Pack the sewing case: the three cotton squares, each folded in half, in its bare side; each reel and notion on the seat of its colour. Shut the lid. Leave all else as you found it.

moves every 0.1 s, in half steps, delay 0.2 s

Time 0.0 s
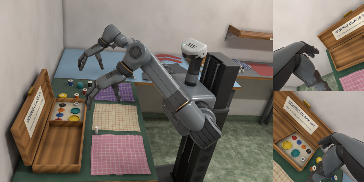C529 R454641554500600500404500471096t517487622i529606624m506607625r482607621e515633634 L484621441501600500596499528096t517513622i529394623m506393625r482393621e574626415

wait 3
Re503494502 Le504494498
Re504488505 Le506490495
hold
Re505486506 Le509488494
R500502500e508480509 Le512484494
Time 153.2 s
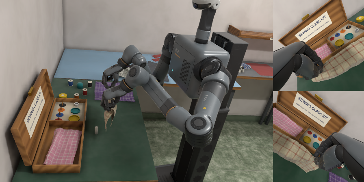C529 R482658535501600491401500489000t517543621i524556624m506554622r486543557e549671591 L487658488499600509599500511000t518456621i524445624m506445623r486457556e569626416

R486498462e459488502 L486500462
R480498453e456486489 L482498451498500499500
R478500446502498501500e452484484 L481498446
R477498440e448480483 L480498440
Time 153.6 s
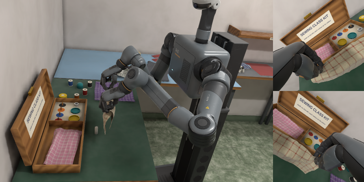C529 R480658529501600492401500489000t517543621i524556624m506554622r486543557e541669589 L485658481499600508599500511000t518456621i524445624m506445623r486457556e573623414

R477498440e453480472 L478498436
R477498440500500500500e458480469 L478498439
R478498443e454474478 L479498442497498500500
R480498450e459474482 L480498447
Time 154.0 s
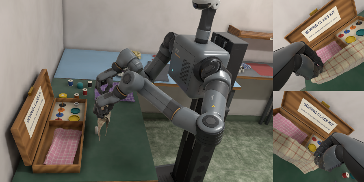C529 R475658516501600493401500488000t517543621i524556624m506554622r486543557e531665584 L480657468500600508599499511000t518456621i524445624m506445623r486457556e577619411

R481498456e462476484 L481498456
R483500460e464476491 L484500461
R484500465e474480488 L486502462
R484504468 L486502465
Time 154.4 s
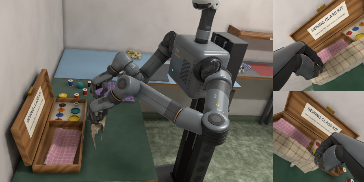C529 R470657505501600494401500488000t517543621i524556624m506554622r486543557e522659580 L476657458500600507599500512000t518456621i524445624m506445623r486457556e579617410

R486504469 L485504466
R487506470e481484488 L486506469
R488506473e473478500 L488506473
R489508482e480484500 L489506482
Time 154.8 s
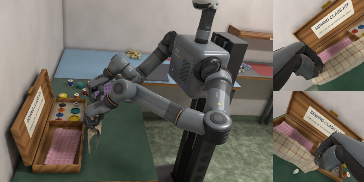C529 R467658497501600494401500488000t517543621i524556624m506554622r486543557e518656576 L473658450500600507599500512000t518456621i524445624m506445623r486457556e580616409

R490508490 L490508487
R494512495 L493512492
R494514498 L497514498
R496520499 L497520500
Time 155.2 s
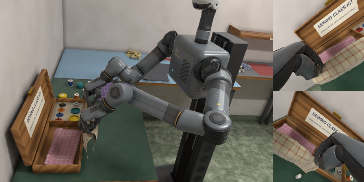C529 R465660494501600494401500488000t517543621i524556624m506554622r486543557e516654576 L470660446500600507599500512000t518456621i524445624m506445623r486457556e579617410

R497524500 L497524500
R497526500 L497528500
R496526502 L497528500
R496524502 L496524499
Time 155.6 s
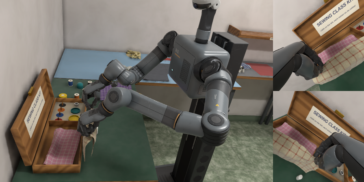C529 R464665493501600493401500488000t517543621i524556624m506554622r486543557e517655577 L470664446499600507599500512000t518456621i524445624m506445623r486457556e579619411

R494524501 L493522500
R488520499502500501500 L488520499
R481518498500500503500 L484518498499500502500
R475514496499500504500 L475514496499500504500
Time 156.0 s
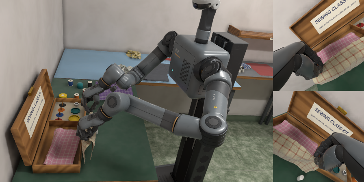C529 R463670493501600494401500488000t517543621i524556624m506554622r486543557e518656578 L468670446500600507599500512000t518456621i524445624m506445623r486457556e577622412

R470514497498500506500 L468514496500500507500
R464512498500500507500 L464512495500500507500
R461514498500500507500 L461514496498500506500
R461514496500500507500 L461514496497500508500
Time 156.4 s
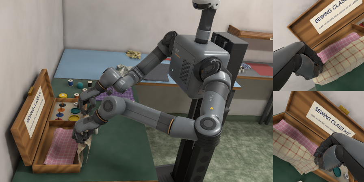C529 R457673493498600493401497488000t517543621i524556624m506554622r486543557e517655578 L462673445496600507599503512000t518456621i524445624m506445623r486457556e573625414

R461514496498500509500 L464516495498500509500
R464516495498500509500 L466516495500500507500
R467518498500500507500 L466516495500500507500
R465518496500500507500 L465518496498500509500
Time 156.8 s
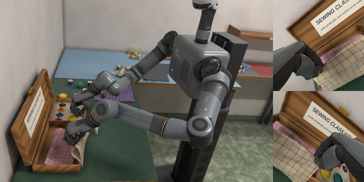C529 R448676492492599493401491488000t517543621i524556624m506554622r486543557e515653577 L454677444491599506599508512000t518457621i524446624m506445623r486457556e569629417

R465520496497498508500 L465522496498500509500
R465522496497498508500e490492500 L465522496498500509500
R464522498500500507500 L465520496500500507500
R467520498500500507500 L465520496500500507500
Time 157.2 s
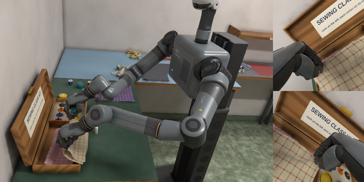C529 R440681491487599492402486488000t517543621i524556624m506554622r486543557e514652576 L446681443486599505598514512000t518456621i524446624m506445623r486457556e564632421

R468520496500500507500 L465520496500500507500
R468522496498500506500 L468522496498500506500t500496499m500502499
R467524498498500506500 L468524496498500506500t500497499
R467524498500500507500 L468524496498500506500
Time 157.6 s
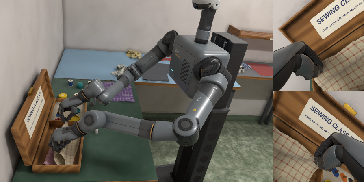C529 R433685490482598492403481488000t517543621i524556624m506554622r486543557e512650574 L438685442481598505598518512000t518456621i524446624m506445623r486457556e559635426

R470522497 L470522497498500506500
R472520497499500504500 L472520497499500504500
R477518498 L477518498499500504500
R480518500499500504500 L480516497499500504500
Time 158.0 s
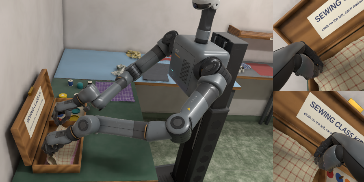C529 R425691489479597491403478488000t517543621i524556624m506554622r486543557e511648570 L431691442477597504597522512000t518456621i524446624m506445623r486457556e554637432

R483514500 L484516498
R486512499 L487512498500500503500
R487512498499500502500 L488510496
R491510498 L490508497
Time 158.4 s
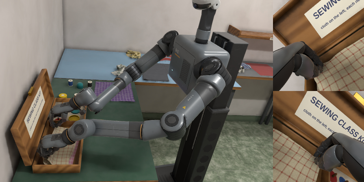C529 R421694488476597491404475488000t517543621i524556624m506554622r486543557e511647567 L427694441475597504596524511000t518456621i524446624m506445623r486457556e550637436

R494506501 L493506500499500502500
R497502500
hold
R500498500
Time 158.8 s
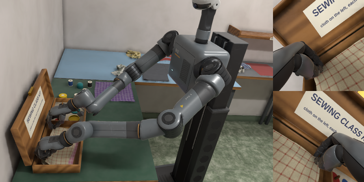C529 R419696488476597491404475488000t517543621i524556624m506554622r486543557e511646566 L425696441474596504596526511000t518456621i524446624m506445623r486457556e548638438

hold
Lm500502500
Rt501506498i500497499m500501500r500499502 Lt500502500i500498500m500499500r500501502
R502500501t500494501i500504500m500507502r500498506 L501500498t499510502i501492501m500493501r500501505
R504502501499500502500t500486503i501510501m500512503r500499507 L503502500t499515502i501489501m500489501r500502509
R504502501t500484503i501510501r500500507 L504502501r500501508
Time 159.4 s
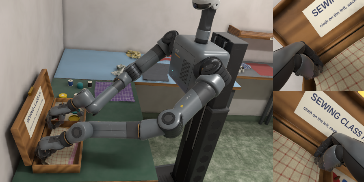C529 R419696488476597491404475488000t517543621i524556624m506554622r487542558e511646566 L425696441474596504596526511000t517458622i524444624m506445623r487458557e549638438

R504502501r500499505 L506502502t500508501
R504502501t500495500m500505501r500499503 L504502501m500496501r500500502
R504504501 L503502502m500499500
R504502501m500503500 L504502501t500502500i500499500m500498500
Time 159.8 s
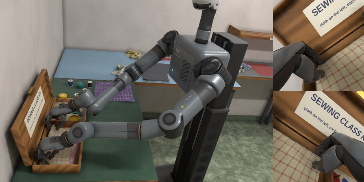C529 R420696488475596490404474488021t517528624i525566625m506565625r487540566e511647567 L426696441474596504596526511020t517471624i525434625m506435624r487459566e550638437

R503498502t500499500i500501500m500503500 L504496501
R502490501 L504490501m500499500e501492488
R503480500500500497500m500500499 L504482501501500498500
R506476499t500498500i500502500m500501500 L504476501502500497500t500502500i500498500m500499500
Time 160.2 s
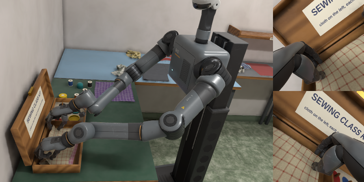C529 R421696489475596490404474488024t517527624i525567625m506568625r487540567e512648568 L427696441474596504596526511024t517473624i525434625m506433624r487459566e551638436

R507472500501500496500 L506472502501500496500m500498500
R510470503502500494500m500501500 L509468502499498494500i500498500
R514464501502500494500 L513466502500500493500m500499500
R519464502500500493500t500498500i500502500m500502500e493496512 L517464500502500491500t500502500i500498500m500499500
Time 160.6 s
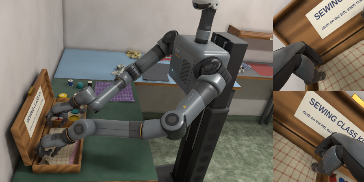C529 R422691489478597490403477488027t517525624i525569625m506569625r487540567e511647569 L428691441476597504597523512027t517475624i525432625m506431624r487459566e552635433

R523466502499500492500t500494500i501506500m500506500e494496515 L524466501503500492500t500506500i501494500m500494500
R530468503499500492500t500494500 L530468503503500492500
R538468503500500490500 L539468502504500491500
R542468504498500489500 L543468502506500489500
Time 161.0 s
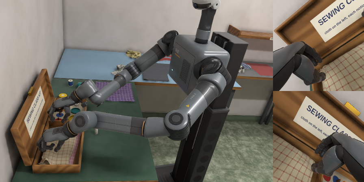C529 R427683489483598490402482488034t517522624i526573625m506573624r487540567e510647572 L433684441482598505598518512034t517478624i526428625m506428624r487459566e555631427

R544472505497500490500 L544472505506500489500
R544476508497500490500t500498500i500502500m500502500 L544476508504500491500t500502500i500499500m500499500
R547482510498500489500t500492500i501507500m500507500 L546482512503502492500t500507500i501493500m500493500
R549484512499500492500t500490500i501510500m500510500 L548484513503502492500t500510500i501490500m500490500
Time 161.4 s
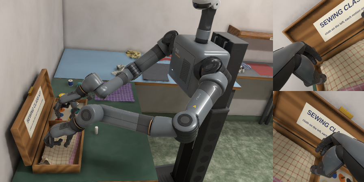C529 R436677490490599489401489488040t517519624i526575625m506575624r487540567e512650576 L442677442488599509599510513039t517481624i526425625m506425624r487459566e561628421

R551486516499500492500 L549484514504500491500
R551486516499500492500m500504500e512514521 L552488517504500491500
R549488514499500492500e510512520 L550488517505500494500e531484478
R543492512 L545490514504500495500
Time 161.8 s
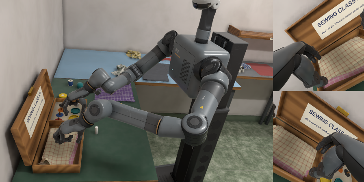C529 R447674493497599487401495488058t516510624i527585625m506585624r487540567e515653580 L453674446494599512599504512058t516490624i527416625m506415625r487459566e568626417

R533494510499500494500 L533492510504500495500
R522496507 L521496506
R510498503 L509500504
hold
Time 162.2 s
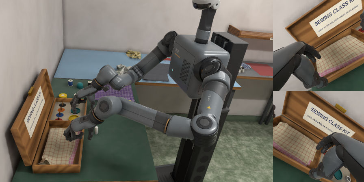C529 R456672496501599486401499489060t516509624i527585625m506585624r487540567e517656583 L462672448497599514599501512059t516491624i527415625m506415624r487459566e573624414

hold
hold
R501498506 L501498506
R503498512 L502498514
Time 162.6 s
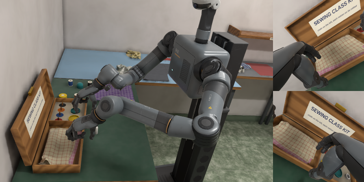C529 R456672496501599486401499489060t516509624i527585625m506585624r487540567e517656583 L462672449498599514599500512059t516491624i527415625m506415624r487459566e573624414

R505500526 L504500525
R507500538 L507500538
R508500549 L508500549500500497500
R510500557500498500500 L508498559
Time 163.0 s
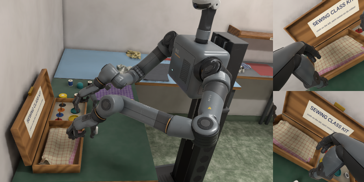C529 R457672500501599486401499488060t516509624i527585625m506585624r487540567e519657587 L463672452498599514599500512059t516491624i527415625m506415624r487459566e573625414

R511500566 L511498566
R512500571 L512500571
R514500575 L514500575
R515500576500500497500e529502564 L513500580500502500500
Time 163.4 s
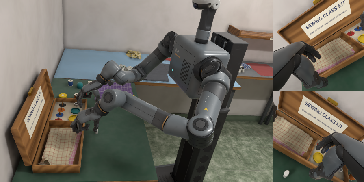C529 R459672513501599486401499488060t516509624i527585625m506585624r487540567e525660598 L465672465499599514599499512059t516491624i527415625m506415624r487459566e569629417

R514500578e534498565 L513500582e473516522
R513500580e540496563 L514500581e471514526
R514500578e543496560 L514498578e470516527
R515500576 L514500578e470518530
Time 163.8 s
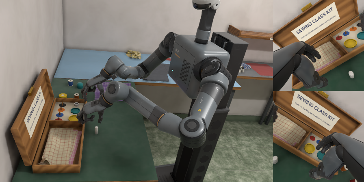C529 R462672529502599486401500488060t516509624i527585625m506585624r487540567e532660612 L468672483499599514599499512059t516491624i527415625m506415624r487459566e563632422

R516500575 L515502576
R515502576 L514502578
R516504582 L516502582
R518504586 L518504586
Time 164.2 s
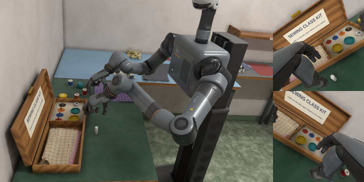C529 R465672546502599486401500488060t516509624i527585625m506585624r487540567e543658624 L471672499499599514599499512059t516491624i527415625m506415624r487459566e557637430

R521506588 L518506589
R522508591 L519508592e463514552
R520508593 L520508593500502500500e464510555
R522508591 L520510590e468512559
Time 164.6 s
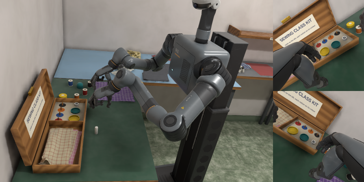C529 R469673565502599486401500488060t516509624i527585625m506585624r487540567e558654635 L475673518499599514599499512059t516491624i527415625m506415624r487459566e549641441

R521510588 L520510587e473512562
R520510587 L520510587e476510565
R519510584 L519508584e479508564
R520512580 L518512579e482506561
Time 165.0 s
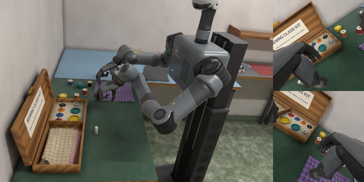C529 R474675585502599486401500488060t516509624i527585625m506585624r487540567e574648641 L479675538499599514599499511059t516491624i527415625m506415624r487459566e543643454

R518514576 L518514576
R516514575 L516514575
R518516576 L518516576
R518520576 L518518576
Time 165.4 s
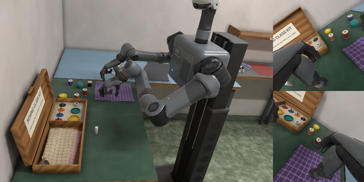C529 R477678602502599486401500488060t516509624i527585625m506585624r487540567e586643643 L483678555500599513599499511059t516491624i527415625m506415624r487459566e539644468

R518522576 L518520576e490490560
R516522572 L516522572e479472552
R515522564 L513522562502500501500e474462545
R514522555 L512522554e477460540
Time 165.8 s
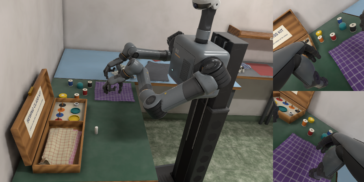C529 R481682619502599486401500488060t516509624i527585625m506585624r487540567e594639643 L487682572500599513599499511059t516491624i527415625m506415624r487459566e536642482

R513522542 L512520541e484466535
R513522532 L510520533e488472529
R510524523 L510522523e489474522
R508524516 L508524516e490476517
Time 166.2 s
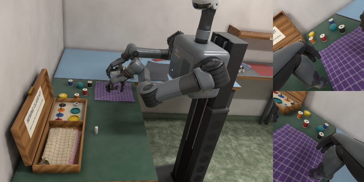C529 R484687630502599486401500488060t516509624i527585625m506585624r487540567e597637643 L489687583499599514599499511059t516491624i527415625m506415624r487459566e533634490

R509526512 L508524513e491478516
R509526512 L506526509e492478514
R507526510 L506524509e496484515
R507524508 L507522508e499490514
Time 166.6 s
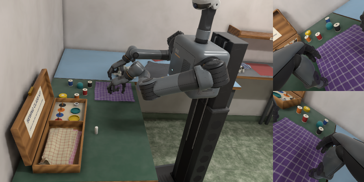C529 R486692633502599486401500488060t516509624i527585625m506585624r487540567e598638642 L491692586499599514599499511059t516491624i527415625m506415624r487459566e531629494

R503516502 L505516504
R500510503 L503510502
hold
L500502500
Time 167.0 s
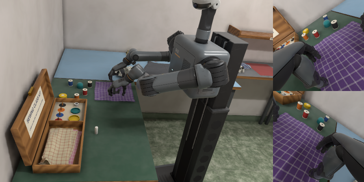C529 R487697635502599486401500488060t516509624i527585625m506585624r487540567e598638641 L492697588499599514599499511059t516491624i527415625m506415624r487459566e531629496

R501500498
hold
hold
hold
R497504500 L499504502
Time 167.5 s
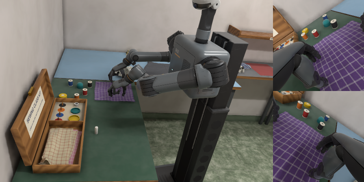C529 R487697635502599486401500488060t516509624i527585625m506585624r487540567e598638641 L492697588499599514599499511059t516491624i527415625m506415624r487459566e531629496

R496508502500502500500 L499508502
R493514502 L498514503499500502500
R492516501 L495516504500500503500
R492514501 L495514504
R494510501 L499508502
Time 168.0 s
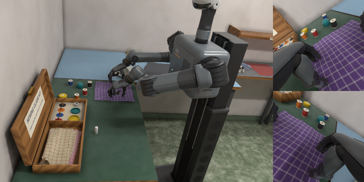C529 R486700635502599486401500489060t516509624i527585625m506585624r487540567e597640641 L492699589499599513599500511059t516491624i527415625m506415624r487459566e532630497

R497506500 L500504500
hold
hold
hold
